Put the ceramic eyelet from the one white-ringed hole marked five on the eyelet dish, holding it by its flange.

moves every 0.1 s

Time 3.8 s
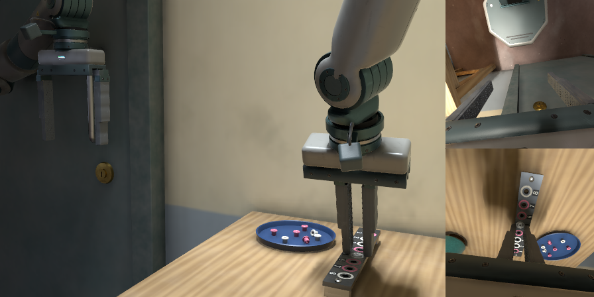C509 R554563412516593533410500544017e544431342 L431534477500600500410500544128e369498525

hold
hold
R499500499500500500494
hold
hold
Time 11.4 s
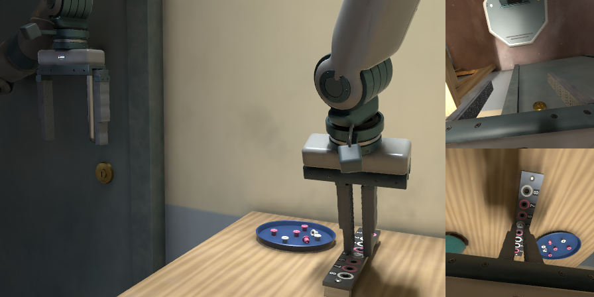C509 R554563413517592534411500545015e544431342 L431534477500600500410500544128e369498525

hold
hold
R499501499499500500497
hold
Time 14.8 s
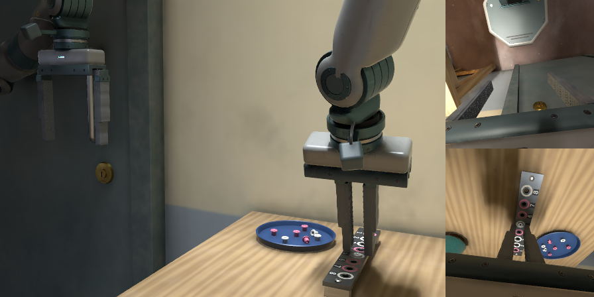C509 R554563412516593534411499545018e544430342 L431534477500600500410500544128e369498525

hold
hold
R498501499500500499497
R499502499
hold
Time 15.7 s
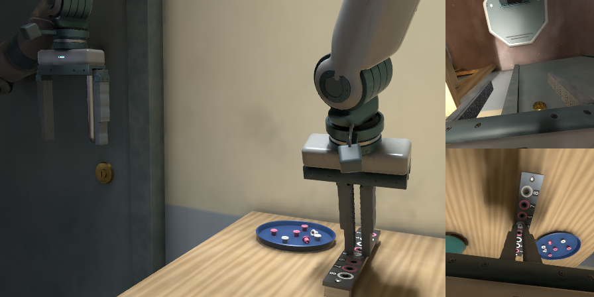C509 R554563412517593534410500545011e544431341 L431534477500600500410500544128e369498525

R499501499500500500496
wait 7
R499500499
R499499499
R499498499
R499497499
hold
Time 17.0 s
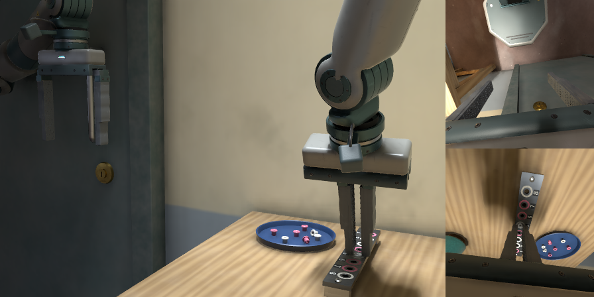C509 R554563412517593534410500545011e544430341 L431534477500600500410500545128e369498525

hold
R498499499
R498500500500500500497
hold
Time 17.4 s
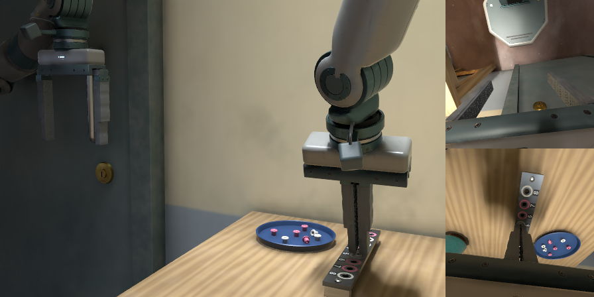C509 R554563412517593534411500545000e544430341 L431534477500600500410500545128e369498525

hold
R499499500500500500518
hold
hold
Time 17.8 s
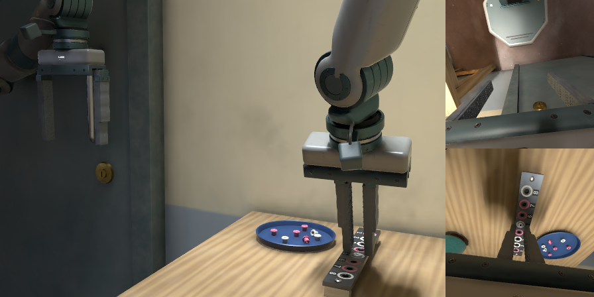C509 R554563412517593534411500545018e544430341 L431534477500600500410500544128e369498525

R499500500
hold
hold
hold
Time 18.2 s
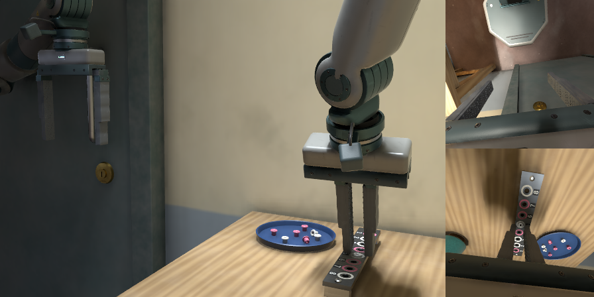C509 R554563413517593534411500545018e544430342 L431534477500600500410500544128e369498525

R498501499500500500497
R498502499
hold
hold
hold
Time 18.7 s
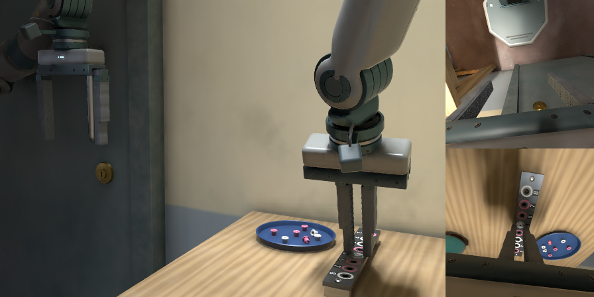C509 R554563412517593534411500545015e544431342 L431534477500600500410500544128e369498525

R498501500500500500496
hold
R498501500500500500497
hold
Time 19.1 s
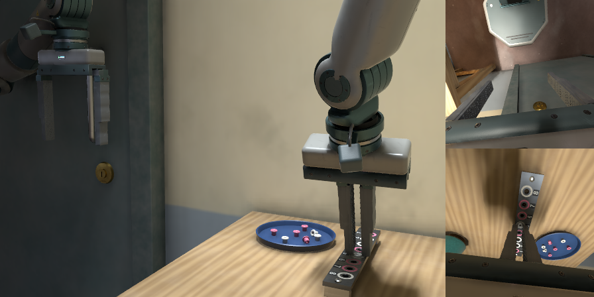C509 R554563412517593534410500545011e544431342 L431534477500600500410500544128e369498525

hold
R499501499500500500497
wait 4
R499500500
R499498500
hold
hold
hold
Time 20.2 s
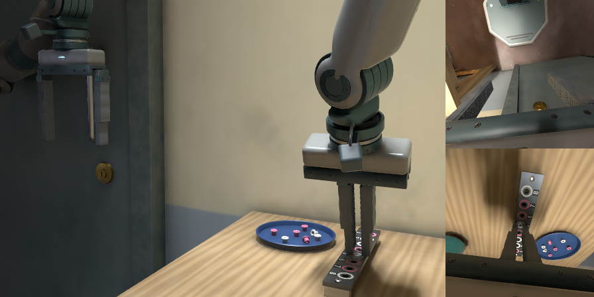C509 R554563412517593534411500545011e544431342 L431534477500600500410500544128e369498525

hold
R498499499
R499501499500504500497
R499501499500509500500
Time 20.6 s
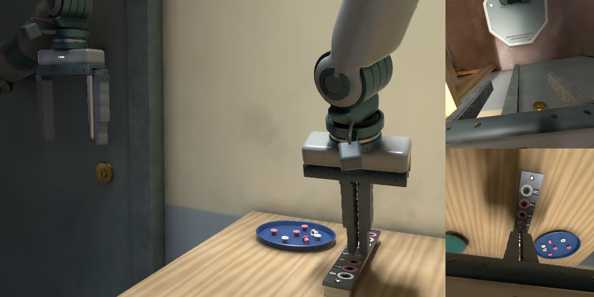C509 R554563413517593534411500545000e544430341 L431534477500600500410500544128e369498525

hold
hold
hold
hold
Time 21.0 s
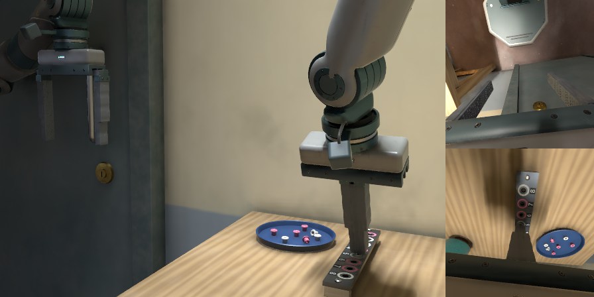C509 R555563412520593532414500551000e544431341 L431534477500600500410500544128e369498525

R499499499
hold
hold
hold
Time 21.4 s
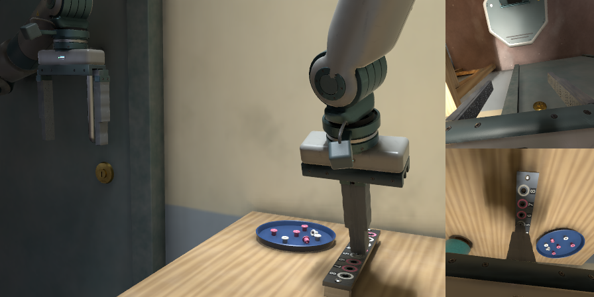C509 R555563412519593532414500552000e544431341 L431534477500600500410500545128e369498525

hold
R499499500499500500518
R499499500497500501500
R498499500493500504500
R498499499488500507500
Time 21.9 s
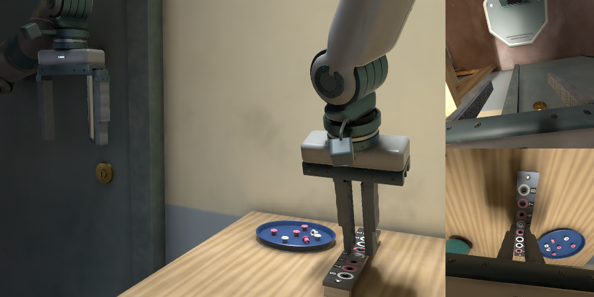C509 R555563412518594529414501552018e544431342 L431534477500600500410500545128e369498525

R498501499484500509500
R497502499483500511500
R496503499483500511500
R495502499488500509500
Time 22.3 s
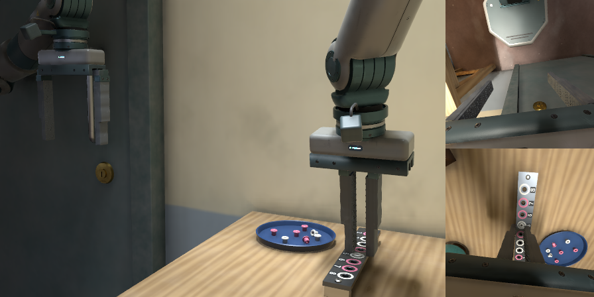C509 R555564412508599512414501552018e545436344 L431534477500600500410500544128e369498525

hold
hold
hold
hold
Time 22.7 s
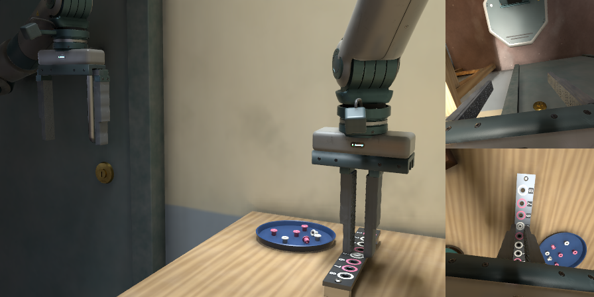C509 R554564412504600506414500552018e546440345 L431534477500600500410500545128e369498525

hold
R499501500500500499497
R499502500
hold
hold
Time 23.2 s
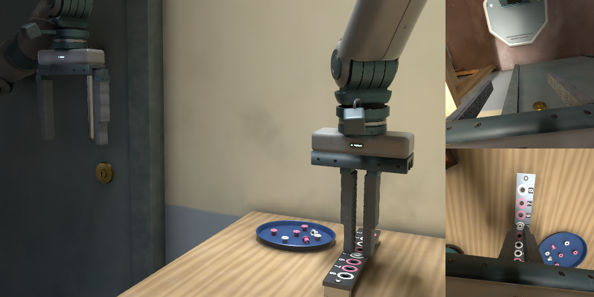C509 R554564412504600506414501552015e546440345 L431534477500600500410500544128e369498525

hold
R499502499500500500495
hold
R499502499500500500496
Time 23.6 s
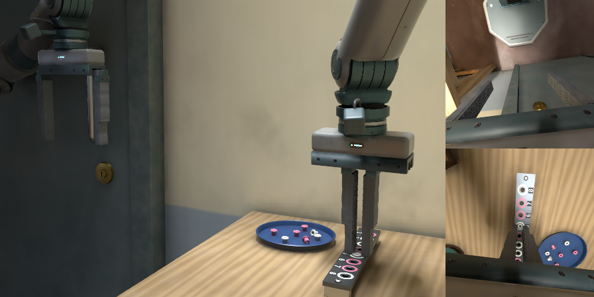C509 R554564412504600506414500552011e546440345 L431534477500600500410500544128e369498525

hold
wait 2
R499502499500500500497
hold
hold
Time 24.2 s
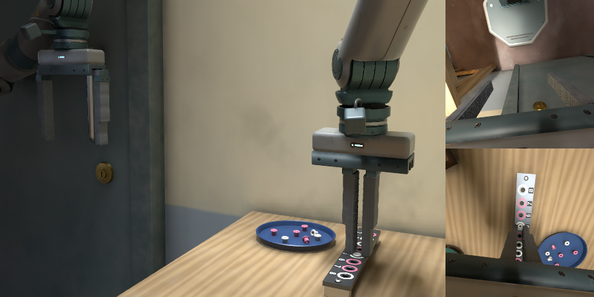C509 R554564412504600506414500552011e546440345 L431534477500600500410500544128e369498525

hold
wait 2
R499499500
R499497500
hold
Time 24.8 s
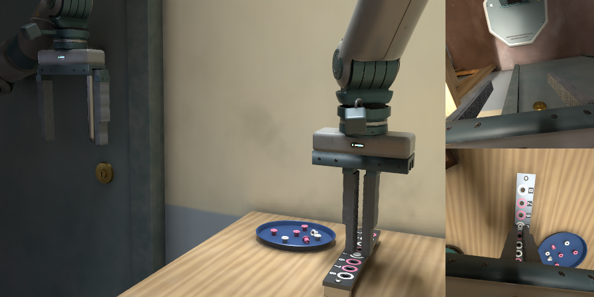C509 R554564412503600505414500552011e546440345 L431534477500600500410500544128e369498525

hold
hold
R499497500
hold
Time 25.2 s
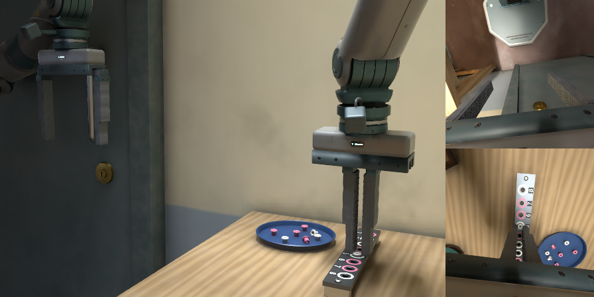C509 R554564412504600506414500552011e546440345 L431534477500600500410500545128e369498525

hold
R499496500
R499495500
R499493500
R498493499500500500497
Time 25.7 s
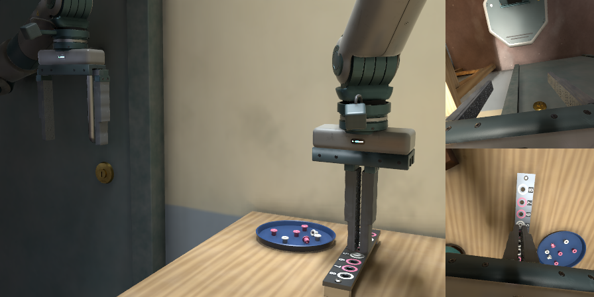C509 R554563412504600506414500552006e546439345 L431534477500600500410500544128e369498525

R498492499
hold
hold
hold
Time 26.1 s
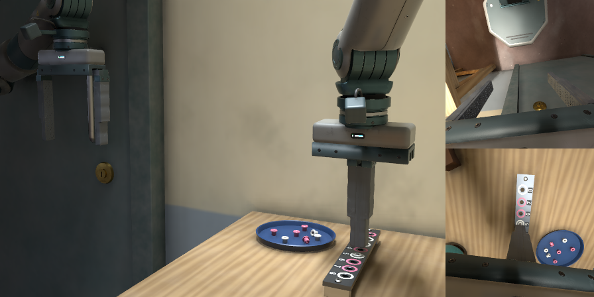C509 R554561412504600506414500552000e545437345 L431534477500600500410500544128e369498525

R499503498497500502517
R498506498495500503500
R498508498495500503500
R498507499
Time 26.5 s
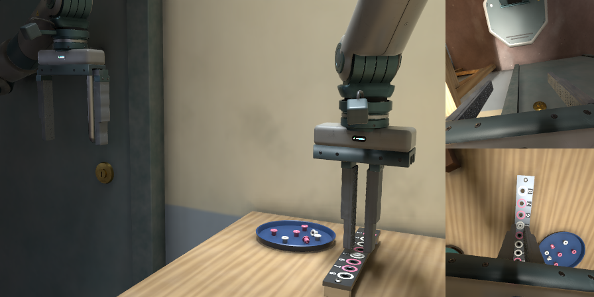C509 R554563412502600502414500552017e546441346 L431534477500600500410500544128e369498525

hold
hold
hold
hold
R499501500
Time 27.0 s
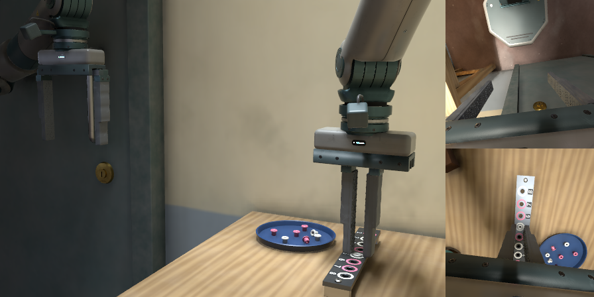C509 R554564412501600501414500552017e546442346 L431534477500600500410500545128e369498525

R500502499
hold
R499501499500500500494
hold
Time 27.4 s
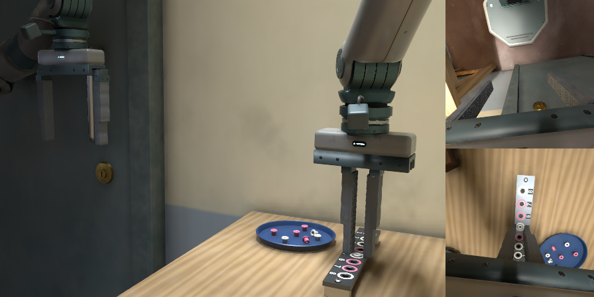C509 R554565412500600501414500552015e546443346 L431534477500600500410500544128e369498525

hold
R499501500500500500496
hold
hold
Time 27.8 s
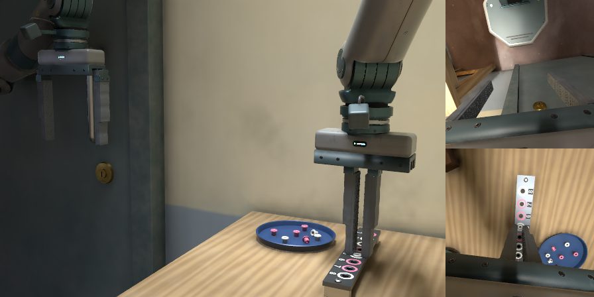C509 R554565412500600500414500552011e546443346 L431534477500600500410500544128e369498525

hold
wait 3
R499499499
R499498499
R499497499
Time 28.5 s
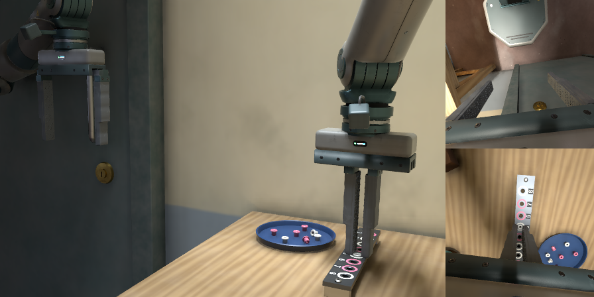C509 R554564412500600501414500552011e546443346 L431534477500600500410500544128e369498525

hold
R499500499500500499497
hold
R499499500500500500500
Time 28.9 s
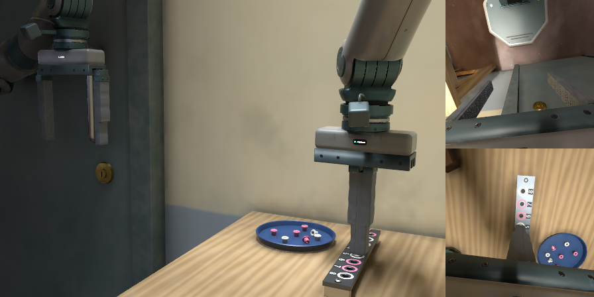C509 R554564411501600500414500552000e546442346 L431534477500600500410500544128e369498525

hold
hold
hold
hold
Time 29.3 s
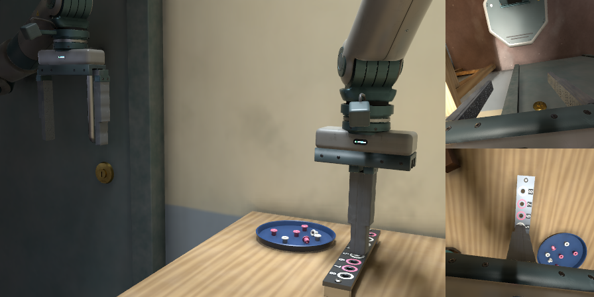C509 R554564411500600500414500552000e546442346 L431534477500600500410500544128e369498525

R499499500500500500517
R499498499500500499500
R498499499501500499500
hold
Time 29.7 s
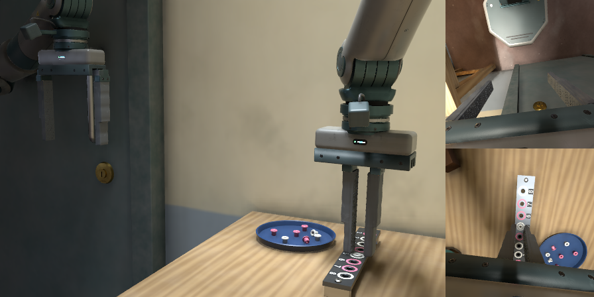C509 R554564411501600501414500552017e546442346 L431534477500600500410500544128e369498525

R498501500
hold
R499500500
hold
hold
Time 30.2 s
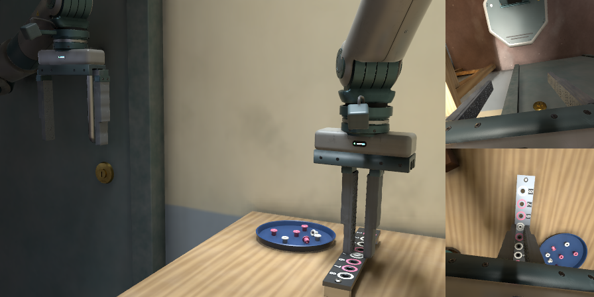C509 R554564411501600501414500552017e546442346 L431534477500600500410500544128e369498525

R499499499
R499500499
hold
R499500500500500500497
hold
R498500500500500500497
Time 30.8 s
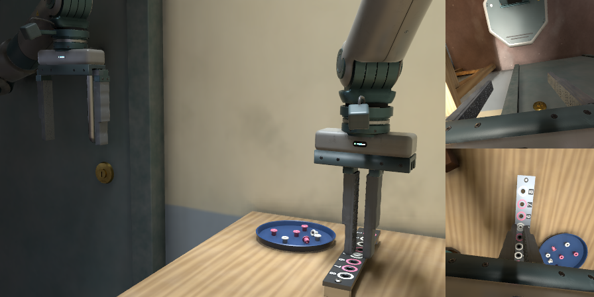C509 R554565411501600501414500552014e546442346 L431534477500600500410500544128e369498525

hold
R499500500500500500497
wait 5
R499499499
R499498500
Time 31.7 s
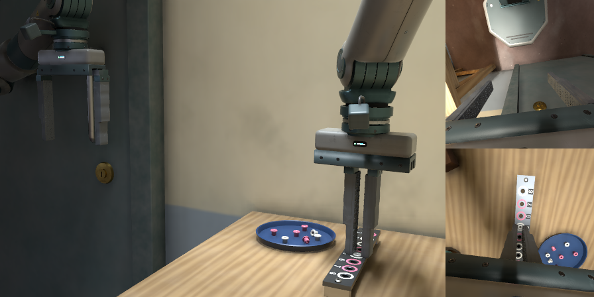C509 R554565412500600501414500552011e546443346 L431534477500600500410500544128e369498525

hold
hold
hold
hold
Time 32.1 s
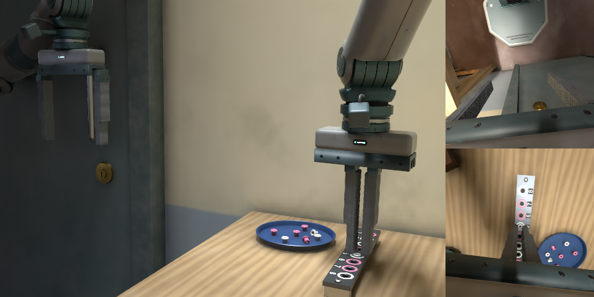C509 R554564412500600501414500552007e546442346 L431534477500600500410500544128e369498525

R499501499500500499497
hold
hold
hold
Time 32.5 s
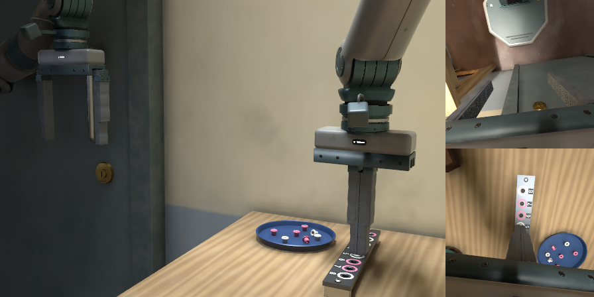C509 R554564412501600501414500552000e546442346 L431534477500600500410500544128e369498525

hold
R499499499501507498518
R499497499502514496500
R499495499503519494500
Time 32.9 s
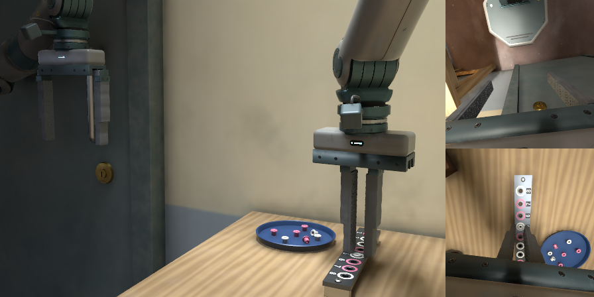C509 R554564411503600502419502559018e546442346 L432534477500600500410500544128e369498525

R499493500503521494500
R499495499503522494500
R500497499503522494500
R500498499502522493500
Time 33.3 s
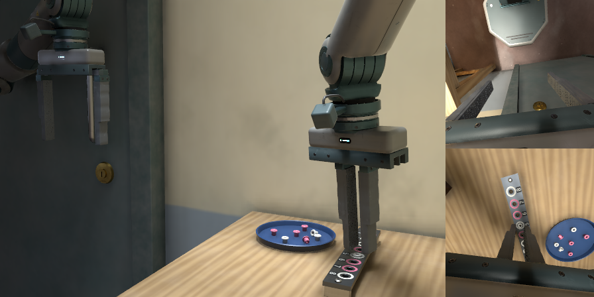C509 R555563411511599503437504577018e546439345 L431534477500600500410500544128e369498525

R500498499502522493500
R500498499503522493500
R500498498503522493500
R500498498503522493500
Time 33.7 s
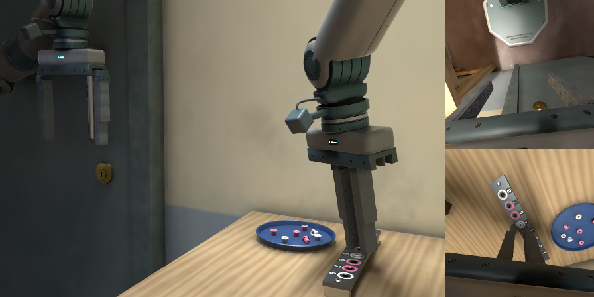C509 R555562411519598502456506589018e546440345 L431534477500600500410500544128e369498525

R499498498503522493500
R500498498503522493500
R500498498503522494500
R500498498503522494500
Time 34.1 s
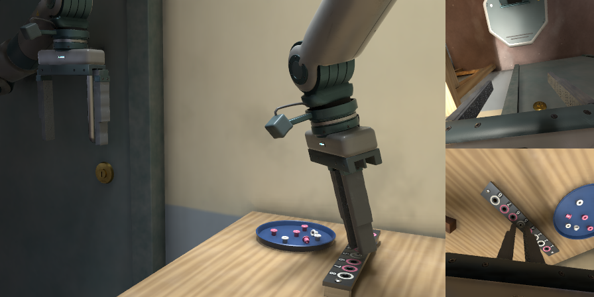C509 R555562410526597500480505598018e546443346 L431534477500600500410500544128e369498525

R500498498503522493500
R500499498502522493500
R499501498502522493500
R499502498502522493500
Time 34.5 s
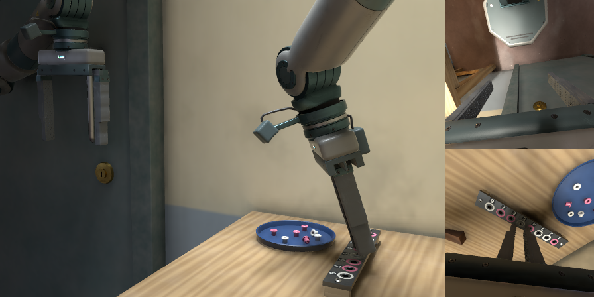C509 R556562410533594495509503600018e546447346 L431534477500600500410500544128e369498525

R499503498503521494500
R499501498502515495500
R499500498
hold
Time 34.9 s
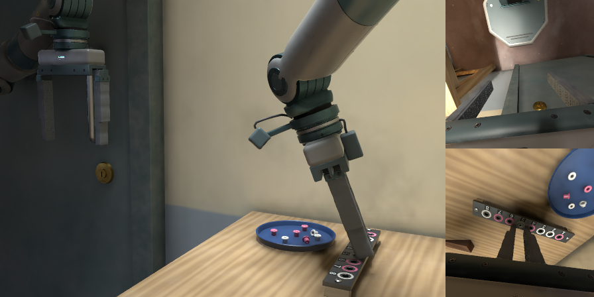C509 R556563409537593491525500597018e546452348 L431534477500600500410500544128e369498525

hold
hold
R499500500500500500497
R499502500
hold
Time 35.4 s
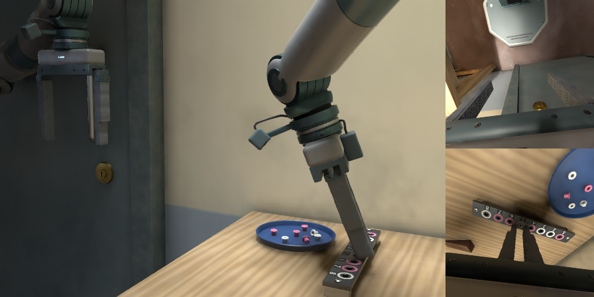C509 R556563409537593491525500597015e546452348 L431534477500600500410500545128e369498525

hold
hold
R498501499500500500495
hold
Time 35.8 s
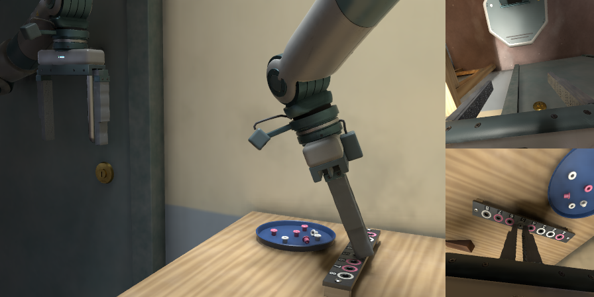C509 R556563409537592491525500597011e546452348 L431534477500600500410500544128e369498525

R499501500500500500496
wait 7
R499499499
R499497499
R499495499
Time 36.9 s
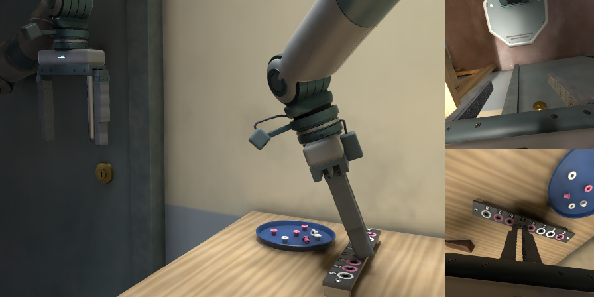C509 R556563409537593491525500597011e546452348 L431534477500600500410500544128e369498525

R499493500
R499492500
R498491500
R498489499
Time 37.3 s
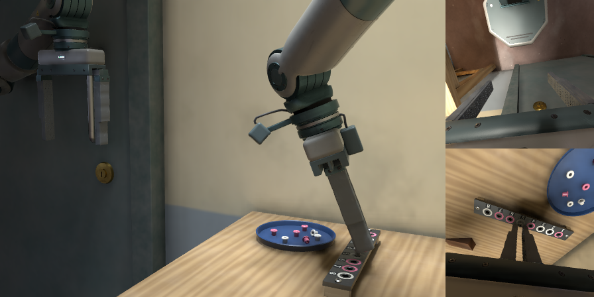C509 R556561409537593491525500597011e546451347 L431534477500600500410500545128e369498525

R499488499
R499490500
hold
hold
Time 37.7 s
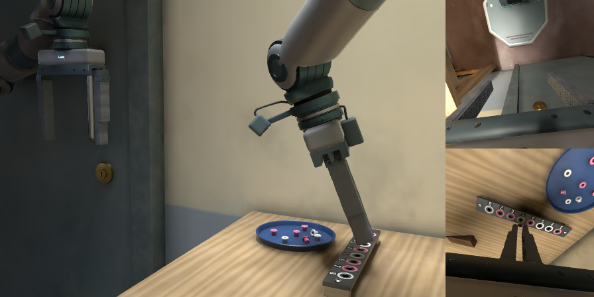C509 R556559409537593491525500597011e546448347 L431534477500600500410500544128e369498525

hold
R499499499
hold
R496498504
R491495514
R484493527
R478493539
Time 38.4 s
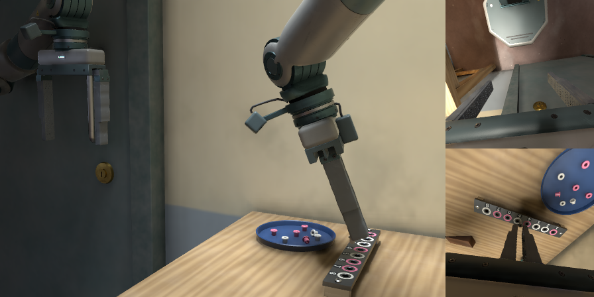C509 R554558413537593491525500597011e546452348 L431534477500600500410500544128e369498525

R474495547
R472497551
R471500552
R472502552e494555545
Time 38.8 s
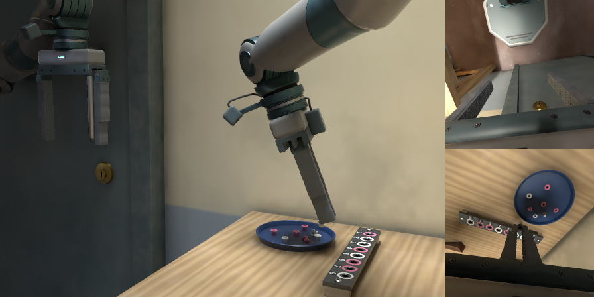C509 R545557429536593491525500597011e545470358 L431534477500600500410500544128e369498525

R473505549e493549546
R476507544
R480509536
R485510527
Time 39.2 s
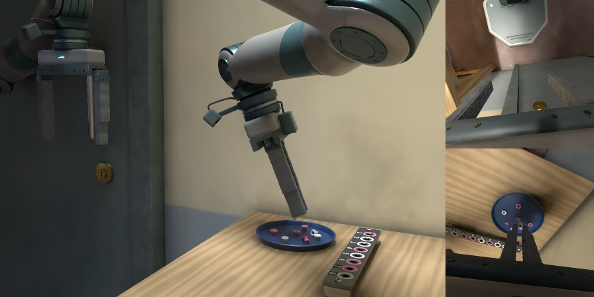C509 R537559444537593490525500597011e542485372 L431534477500600500410500544128e369498525

R489508517
hold
R497501503
hold
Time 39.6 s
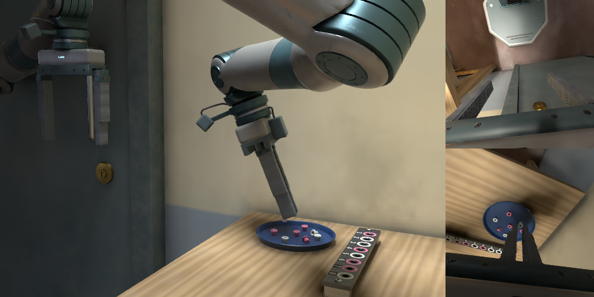C509 R535561448537593491525500597011e541489376 L431534477500600500410500544128e369498525

hold
hold
R498503501
R498508501
R498510501
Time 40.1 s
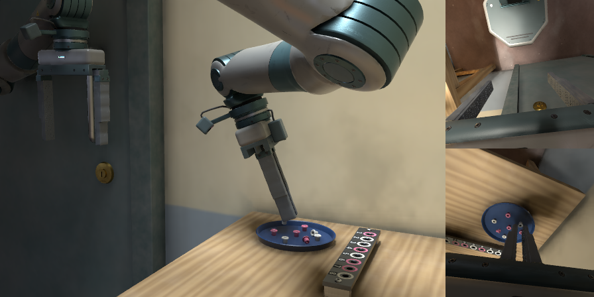C509 R535563449537593491525500597011e540490377 L431534477500600500410500544128e369498525

R499509500
R499505500
R499503499
hold
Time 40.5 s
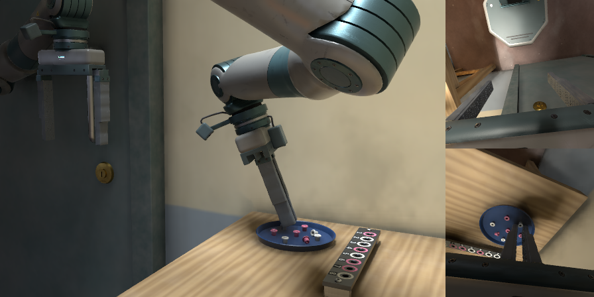C509 R534565449537593491525500597011e540491377 L431534477500600500410500544128e369498525

hold
hold
R499499500500500500510
R499499500500500500507
hold
